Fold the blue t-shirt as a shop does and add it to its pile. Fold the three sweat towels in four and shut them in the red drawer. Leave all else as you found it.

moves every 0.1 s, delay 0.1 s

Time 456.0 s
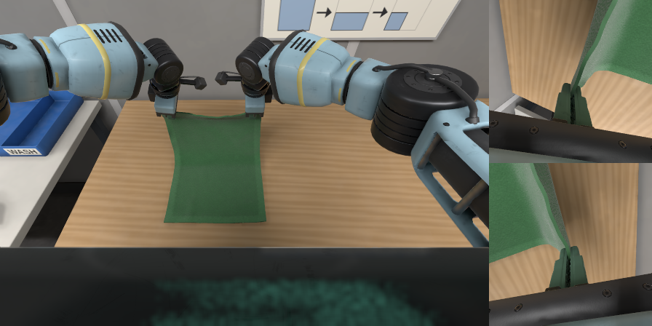C552 R508616386500595531500469595003e559552312 L446616386481593530500531405003e413539310 E500552

L500500500
hold
hold
hold
hold
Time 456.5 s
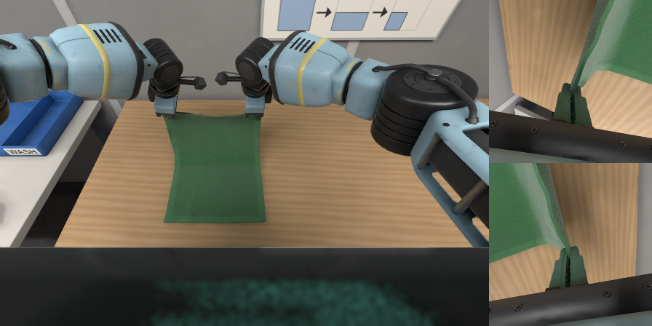C552 R508616386500595531500469595003e559552312 L446616386481593530500531405003e414539310 E500552

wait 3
R500498494501500500500 L500499494502500500500e495493498
R501496487503500500500 L500497487503500500500e488488495
R502493480506501500500 L500493479505500500500e482485492
R502493474507501501500 L501493473507500500500e479484490
R501493471508500501500 L501493471508500500500
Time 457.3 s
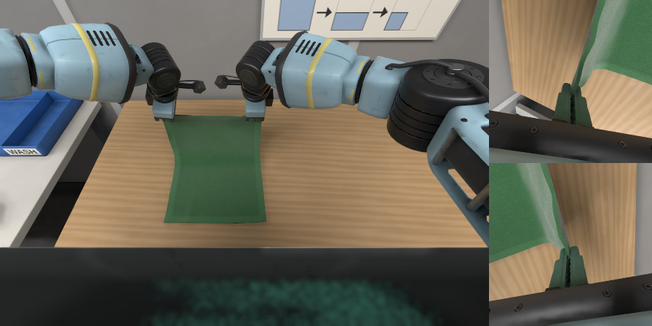C552 R508615380501593537500463593003e569548312 L446614379481591536500537407003e406533307 E500552

R501497471507500500500 L501497471507499500500
R501501472507500499500 L501501472507499499500
R501505472507500500500e513496498 L500505472506500500500e483503492
R501508472507500500500 L500508472506500500500e482512492
R500508472507500500500 L500508472507500500500
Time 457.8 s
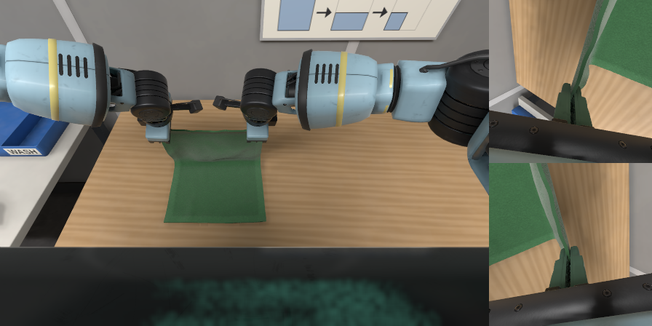C552 R508615364500587550500450587003e579546311 L446614364481586548500549413003e396533302 E500552

R500509472507500500500 L500509472507500500500
R500511473506500500500 L500511473507500500500
R501514475506500500500 L500514475507500500500
R501517476507500500500 L500517476506500500500e494520499
R500517477507501500500 L500517477506500500500e493526498
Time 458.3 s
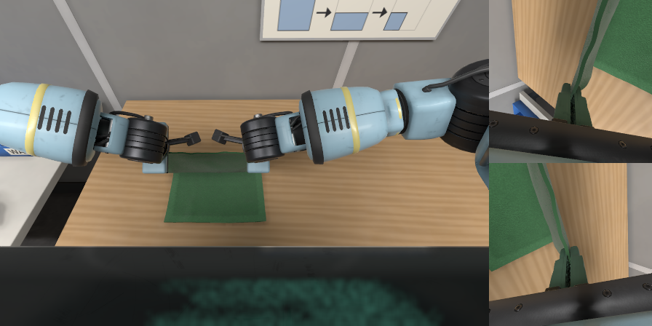C552 R508621350500580560500440580003e581551311 L446620350481578559500560420003e391540301 E500552

R500518477507501499500 L500518477507500500500e496526498
R500518479506500499500 L500518478507500500500
R500522479505500500500 L500522479505500500500e500527497
R501524481504500500500 L501524480504500500500e498533495
R501523482504500500500 L500524482504500500500
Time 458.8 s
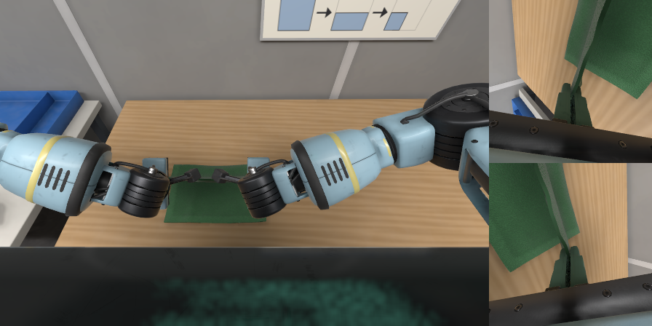C552 R508632338500573569500431573003e577561310 L446631338481572567500568427003e390554299 E500552

R500524482504500500500 L499524482504500500500e502528496
R500524482504500500500 L500523482504500500500e500532492
R501524482504500500500 L500524481503500500500e501531491
R500523482503500500500 L500523482503500500500e503525493
R500519485 L500519485e502522492
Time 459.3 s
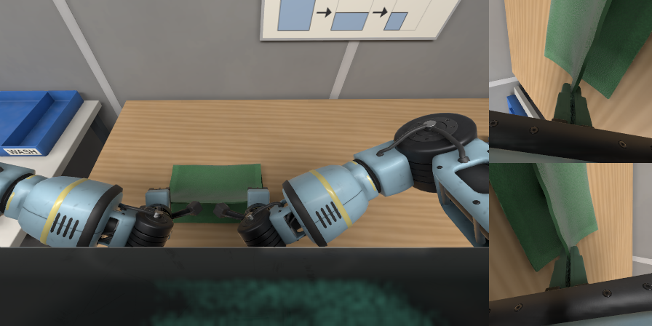C552 R508645328500568574500426568003e573572307 L446644328481567572500573432003e390570295 E500552

R500514489501500500500 L500514489501500500500e499521490
R500507494 L500507494501500500500e498513493
hold
hold
hold
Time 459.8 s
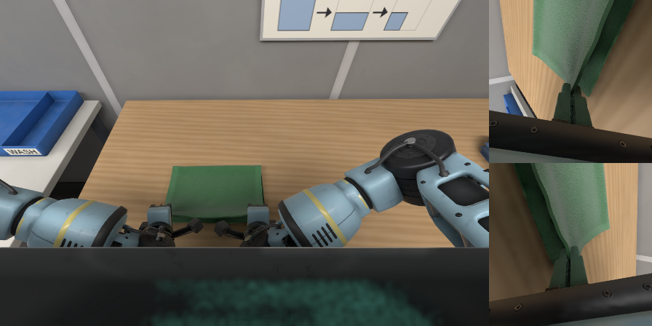C552 R508650323500567574500426567003e572576306 L446649323481566573500574433003e390575292 E500552

hold
hold
hold
R501499500
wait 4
R501502499 L501502499501500501500
R503504498501501500500 L503504498
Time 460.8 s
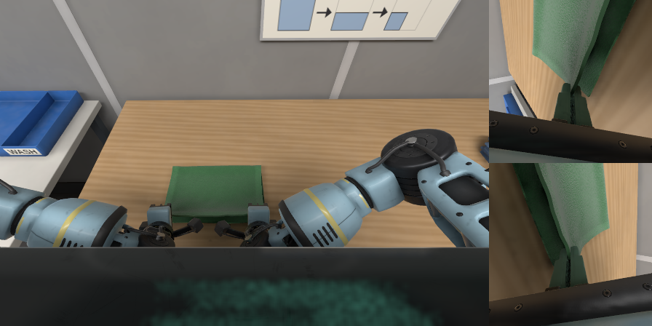C552 R509650323500567574500426567003e572576306 L446649323481566573500574433003e390575292 E500552

R504505497 L504505497501500500500
R504504498502500500500 L504504497
R504505498 L503505497501500500500
R503506498e498501499 L502506498
R501507499 L501507499
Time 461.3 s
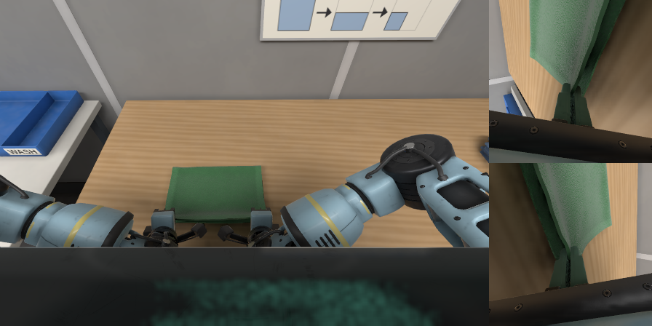C552 R511653322500565576500424565003e572578305 L448652322481565574500575434003e392578293 E500552

R500506499 L500507499
R500505499 L500505499
hold
hold
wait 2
R500500500500500500510 L500500500500500500510
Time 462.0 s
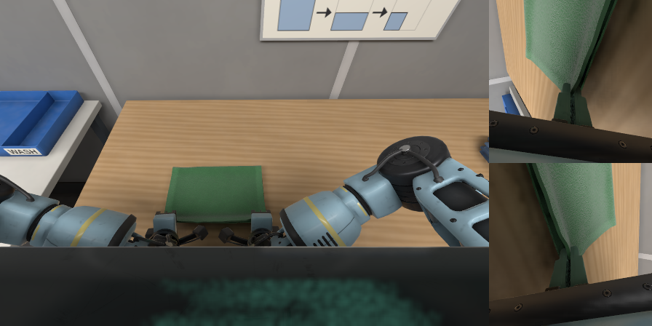C552 R510654322500566576500424566003e572579305 L448654322481565574500575434003e393580292 E500552

R500500500500500500506 L500500500500500500506
hold
hold
R500500500500500500497
hold
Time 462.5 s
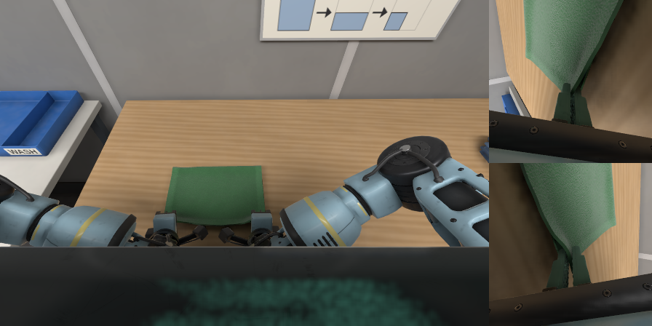C552 R510654322500566575500425566004e572579305 L448654322481565574500575434008e393580292 E500552

R500500500500500500510 L500500500501500500506
hold
L500500500500500500500
hold
R500500499 L500500500
R500499496 L500500496
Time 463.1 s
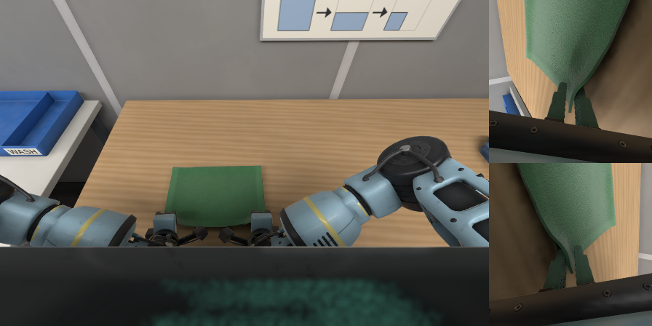C552 R510654322500566575500425566014e572579305 L448654322481564574500576435014e393580292 E500552

R500499492 L500499492
R500499490 L500498490
R500498489500500500503 L500498490500500500503
R500496490499500500500 L500496490499500500500
R501493492498500500504 L500493491498500500506
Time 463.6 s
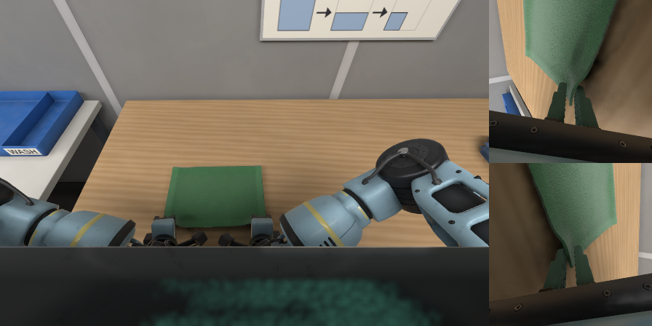C552 R510654318500566575500425566017e572580305 L448653318481564574500575434017e392581291 E500552

R501489493497500500500 L500489493497500500500
R500487494496500500500 L500488494496500500500
L500492497
R500498499 L500497499499500500500
R500500500 L500500500
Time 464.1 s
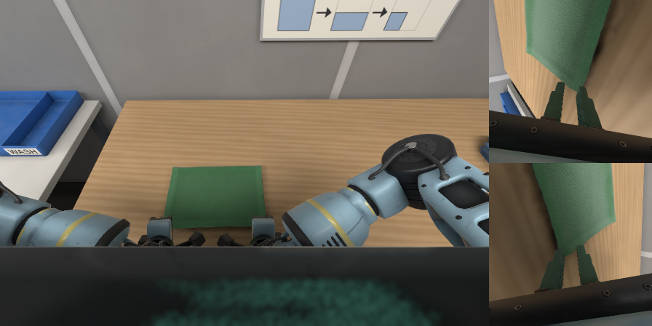C552 R511649315500569572500428569021e573578306 L448648314481568571500572431020e390579291 E500552

hold
R500499500500500500503 L500500501500500500503
R499499500499502500500 L501499505498503500500e499492504
R498497500497505501503 L502497510496506499504
R496495500495508503500e497499501 L504495516494510499500
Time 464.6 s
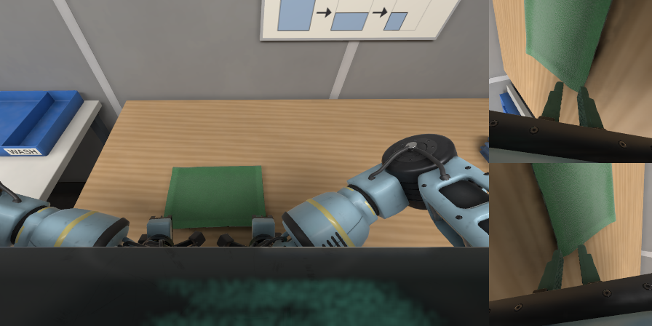C552 R510648314502571571503429571027e573578305 L449648316485570569497570429027e389575292 E500552

R495493501494510503505 L505494521493513498504
R494493501494511503500 L506493523493515498500
R494493500494511503504 L506493522492515498505
R495493499494510503500 L506493522492515498500
R495493500494510504505 L506492522492515498504
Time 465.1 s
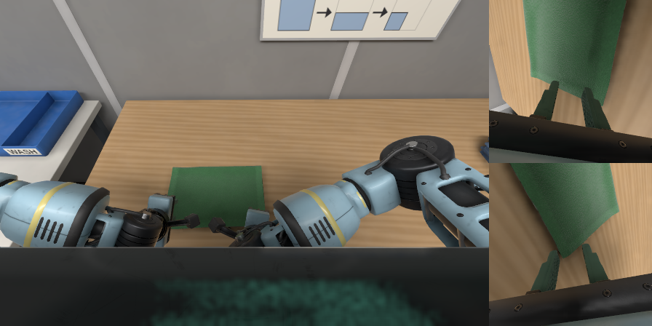C552 R507645315510578562520437575036e571578305 L452645327502579562481561423036e383561292 E500552

R495493501494511504500 L505492522492515498500
R495492500494511503504 L505492522492515498505
R494492499494511503500 L505493521492515498500e499482502
R494493500494511503505 L506493521492515498504e501486502
R494493500493511503500 L505493521492514498500e504487504
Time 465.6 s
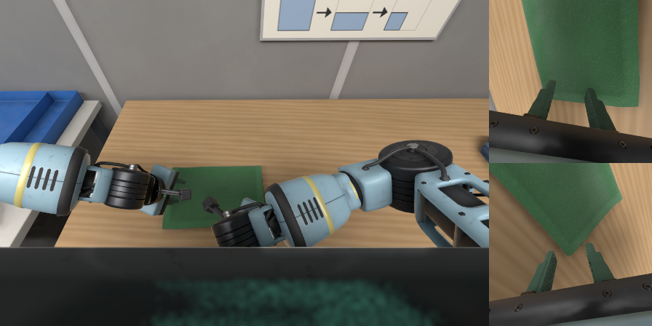C552 R505641314516585550539448576050e569580305 L454641339520587546461550423049e382550293 E500552

R493493501494511504500 L506491521493514498503e508486507
R492497502495511505500 L508496517493515501500e512490510
R490499504496513506505 L510499513494515503503e515495512
R489501506497514507500 L512501510495515505500e519497514
R488503507497514507503 L512503508495515506503e521498515
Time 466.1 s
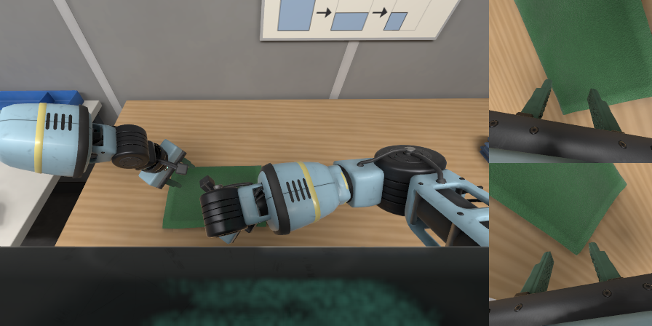C552 R499639316517591537563461567055e567583304 L459639349528592526438538432055e390546299 E500552

R488502507498514507500 L512502508495515506500e522499515
R487502506498514507500 L512503508495515506500e523502513
R487503507497514507500 L512503508495515506500e523505512
R487502508497514507505 L512503508495515506505e524506511
R487504506497514507500 L512505508494515506500e525509512
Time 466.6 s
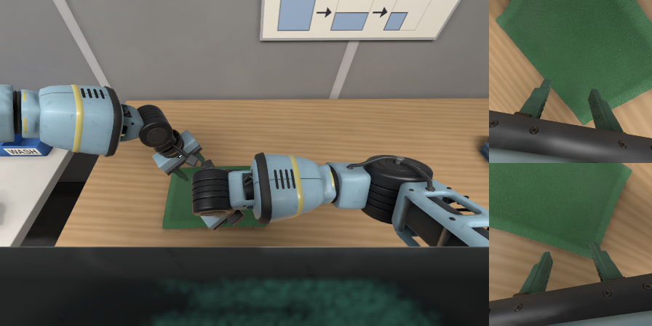C552 R492641320514595527583474549063e562587302 L466640353523597509417524449063e402548306 E500552

R487502507498514507503 L512502509495515505503e526508511
R487502507498514507500 L511502509495515505500
R487502507498514508500 L511502509496515506500
R487503506497514508500 L511504508495515506500
R487502507497514507505 L512503509495515506505
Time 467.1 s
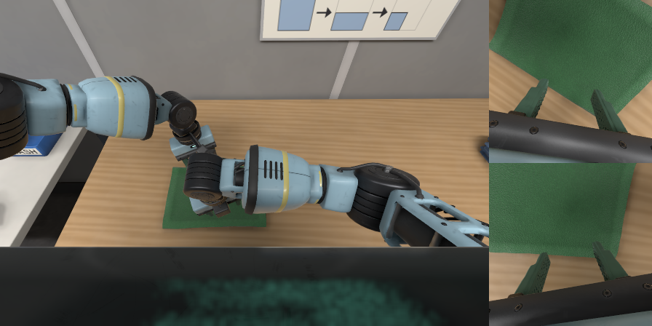C552 R486642323508597521595486528066e558590300 L472641357514599496405512470066e418553311 E500552

R487502508498514507500 L512502510496515506500
R488503507498514507500 L511502509496514506500
R490502505498511506500e494501499 L508502507496512505500
R492501504499508504500 L506501505497508503500
R496500503 L503501503499504502500
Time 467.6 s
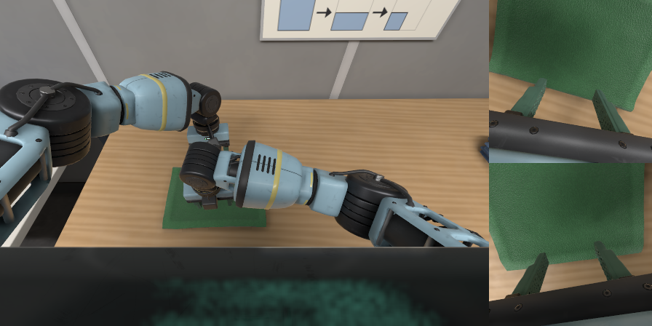C552 R480643327500599516600499505071e554591298 L477642361502599485400501494071e435558313 E500552

hold
hold
hold
R501510499 L501509499
R502520498 L502519498
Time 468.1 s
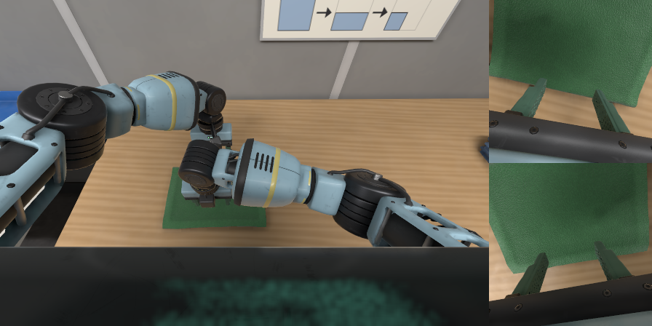C552 R479644327500599516600500504071e554592298 L478644362500599485400500496071e436560313 E500552

R503525498 L503525496
R502522499 L503522498
R502520499 L502519498
R502516499 L501516498
R501512499 L500512499
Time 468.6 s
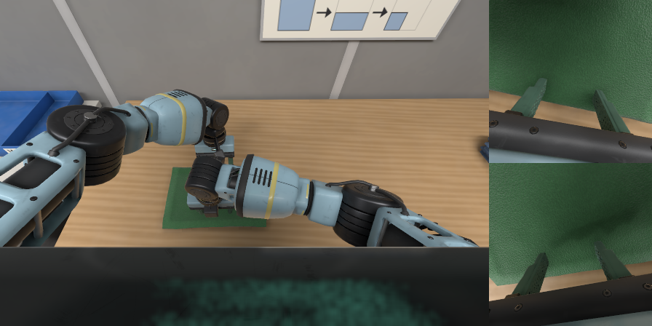C552 R481656326500599516600499504071e554596294 L479655360500599484400500496071e441568311 E500552

R500508500 L501509500
R500506500 L501506500
R500505500 L500505500
R500504500
hold
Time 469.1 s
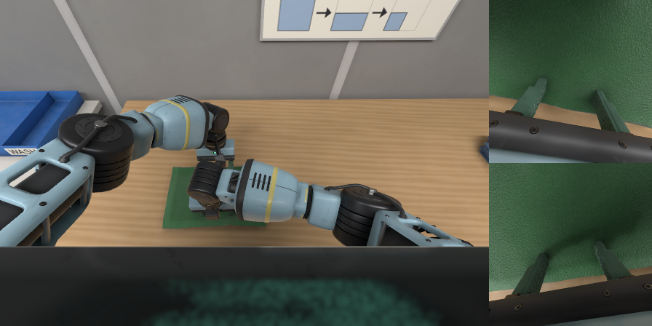C552 R481658327500599516600499504071e554597294 L479657361500599485400500496071e443570310 E500552

hold
R500503500499500501493 L500504500500500500493
hold
R500503500500500500500
hold
R500503500500500500491 L500504499500500500490
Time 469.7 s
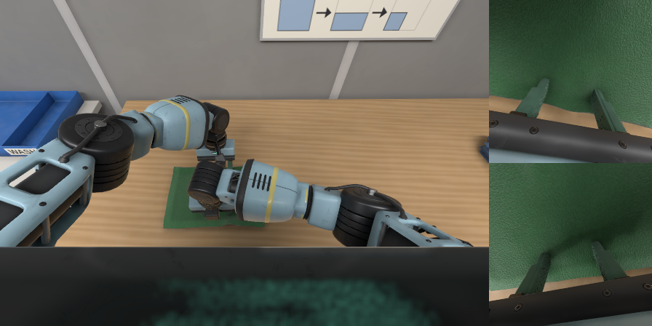C552 R480658326500599516600500504064e554597294 L479657361500599485400500496064e443570310 E500552

L500504499500500500490
hold
hold
R501503501500500500492 L499504500499500500493
Le503500500
hold
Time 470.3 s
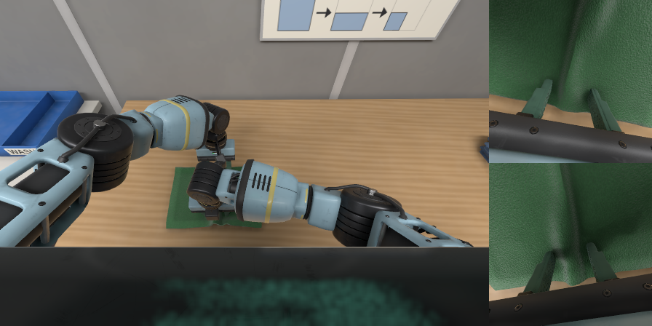C552 R480658326500599516600500504048e554597294 L479657361501599485400500496048e443569310 E500552

hold
R500503500499500500492 L499504499500500500490
L499504499500500500490
hold
hold
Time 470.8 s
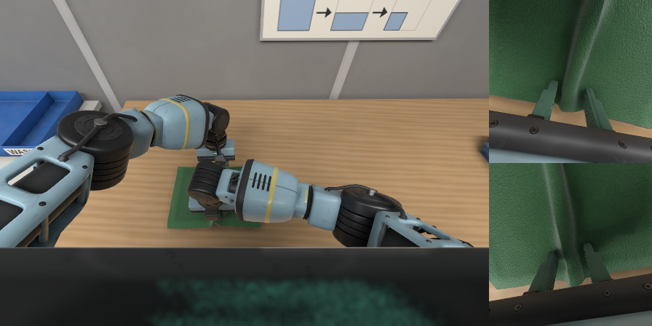C552 R480658326500599516600500504040e554597294 L479657361501599485400500496039e442569310 E500552

R500503500500500500490 L499505500499500500493
R500503500500500500490
L499504499500500500500
hold
R501503500500500500493 L499505499500500500490
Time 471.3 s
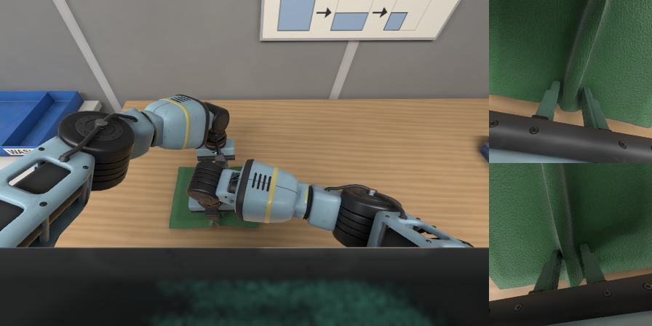C552 R480658326500599516600500504031e554597294 L479657361501599485400500496032e442569310 E500552

L499505499500500500490
hold
hold
R500504500499500500490 L499505499499500500491
R501504500499500500490
R501504500500500500492
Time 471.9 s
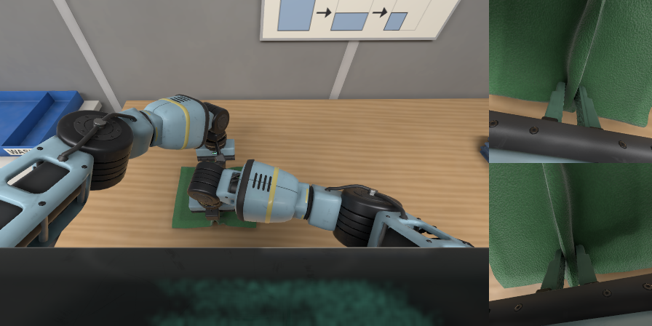C552 R480658326499599516600500504016e554597294 L479657361501599485400500496017e443569310 E500552

R501504500500501500492
R501504500499501499505
R501504499499500499496 L499505499500500500491
hold
hold
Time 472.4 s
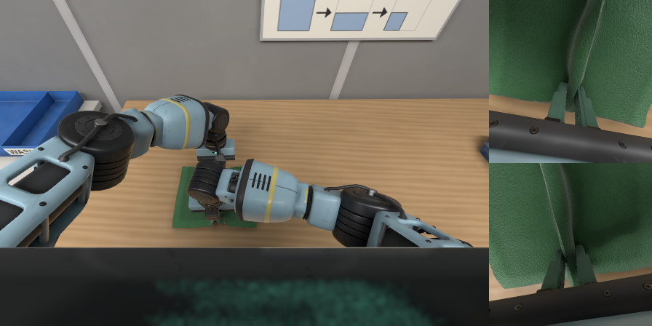C552 R480658326500599516600500504012e554597294 L479657361501599485400500496013e442569310 E500552

hold
R501504500500500500494 L499505500500500500494
hold
R501503499499500500495
R501504499499500500495
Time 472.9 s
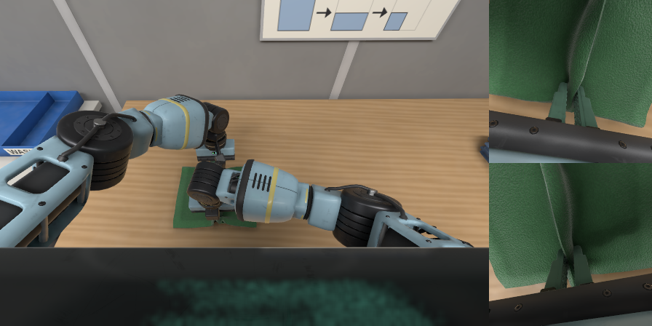C552 R480658326500599516600500504011e554597294 L479657361501599485400501496012e442569310 E500552

R500504500500500500495
hold
hold
R501504499499501500500
hold
hold
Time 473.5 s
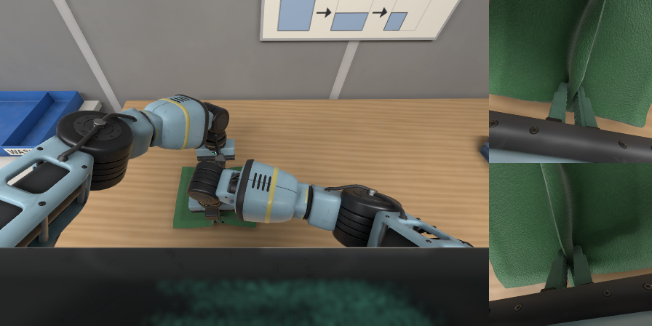C552 R480658326500599516600500504011e554597294 L479657361501599485400501496012e442569310 E500552

hold
R500501500 L499502500
R500497500 L499499500
R501492499 L499494500
R501488499e503493504 L499489500
R500484499 L499485500
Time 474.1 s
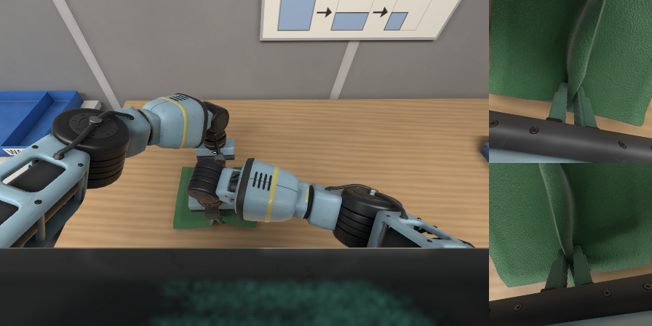C552 R481655326500599516600500503011e555596294 L479655360501599485400500496011e440566311 E500552

R500482499 L499482500
R501479499 L500478500
R501473499 L501473500e493479504
R501470499 L501470501e493477504
R501470499 L501469500
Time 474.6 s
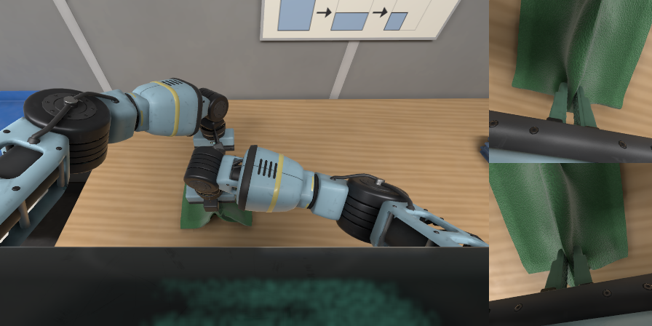C552 R481643327500599516600500503011e556592298 L480643361501599485400500496011e435556313 E500552

R501471499 L501471499
R501470500 L501469501
R501471499 L501470500
R501472499 L501471500
R501477499500500500500e500487507 L501476501e499484501
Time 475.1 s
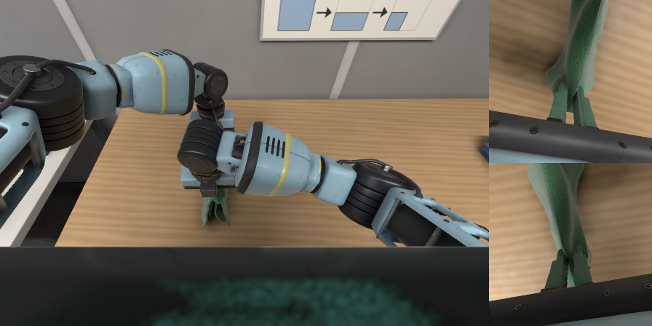C552 R482627326500599516600500503011e556586302 L480626360501599485400500496011e431547314 E500552

R501483499e502485508 L501482501
R501492499e502491505 L500491500
hold
hold
hold
